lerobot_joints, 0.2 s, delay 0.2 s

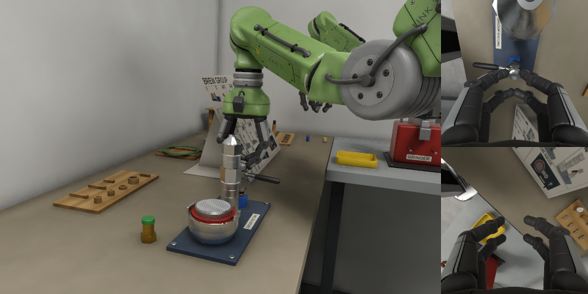R joints 35 -19 75 61 107 163 97, 403 -424 170, 0 0 -100, 90 -43 0, 31, tips 18 -23 146, 18 24 147, -18 24 147, -18 -24 147. L joints -21 -43 71 84 123 144 -16, 354 91 102, 1 0 -100, 94 33 1, 15, tips 18 14 147, 18 -16 146, -18 -6 143, -18 5 143. Torso joints 797. Base. Camera -9 682 287, 57 -79 -22, -81 -59 3
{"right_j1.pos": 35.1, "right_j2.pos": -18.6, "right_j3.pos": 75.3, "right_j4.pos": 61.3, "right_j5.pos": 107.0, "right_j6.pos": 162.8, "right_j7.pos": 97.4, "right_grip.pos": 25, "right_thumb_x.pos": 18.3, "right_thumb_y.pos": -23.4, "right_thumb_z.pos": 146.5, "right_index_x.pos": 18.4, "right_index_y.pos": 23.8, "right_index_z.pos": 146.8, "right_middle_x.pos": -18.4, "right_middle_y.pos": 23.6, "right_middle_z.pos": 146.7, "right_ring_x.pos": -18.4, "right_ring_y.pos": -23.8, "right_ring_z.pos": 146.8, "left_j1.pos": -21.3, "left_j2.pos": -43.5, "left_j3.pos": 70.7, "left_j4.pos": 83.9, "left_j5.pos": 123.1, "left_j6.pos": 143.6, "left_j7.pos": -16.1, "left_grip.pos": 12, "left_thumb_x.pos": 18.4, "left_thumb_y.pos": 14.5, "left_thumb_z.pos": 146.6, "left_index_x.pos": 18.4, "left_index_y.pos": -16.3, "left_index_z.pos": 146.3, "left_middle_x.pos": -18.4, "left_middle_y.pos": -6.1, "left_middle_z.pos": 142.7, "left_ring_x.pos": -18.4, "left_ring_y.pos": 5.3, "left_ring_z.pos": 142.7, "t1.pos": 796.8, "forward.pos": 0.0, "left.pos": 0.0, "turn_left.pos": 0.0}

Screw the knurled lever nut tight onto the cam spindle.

{"right_j1.pos": 35.1, "right_j2.pos": -17.8, "right_j3.pos": 72.2, "right_j4.pos": 63.4, "right_j5.pos": 107.4, "right_j6.pos": 162.3, "right_j7.pos": 97.9, "right_grip.pos": 25, "right_thumb_x.pos": 18.2, "right_thumb_y.pos": -23.6, "right_thumb_z.pos": 146.5, "right_index_x.pos": 18.4, "right_index_y.pos": 23.7, "right_index_z.pos": 147.0, "right_middle_x.pos": -18.4, "right_middle_y.pos": 23.3, "right_middle_z.pos": 146.6, "right_ring_x.pos": -18.4, "right_ring_y.pos": -23.7, "right_ring_z.pos": 146.8, "left_j1.pos": -22.1, "left_j2.pos": -50.5, "left_j3.pos": 76.6, "left_j4.pos": 81.0, "left_j5.pos": 129.0, "left_j6.pos": 136.0, "left_j7.pos": -53.7, "left_grip.pos": 0, "left_thumb_x.pos": 18.4, "left_thumb_y.pos": 8.7, "left_thumb_z.pos": 144.6, "left_index_x.pos": 18.4, "left_index_y.pos": -7.7, "left_index_z.pos": 143.6, "left_middle_x.pos": -18.4, "left_middle_y.pos": -9.6, "left_middle_z.pos": 144.0, "left_ring_x.pos": -18.4, "left_ring_y.pos": 8.1, "left_ring_z.pos": 144.1, "t1.pos": 804.5, "forward.pos": 0.0, "left.pos": -0.1, "turn_left.pos": 0.0}
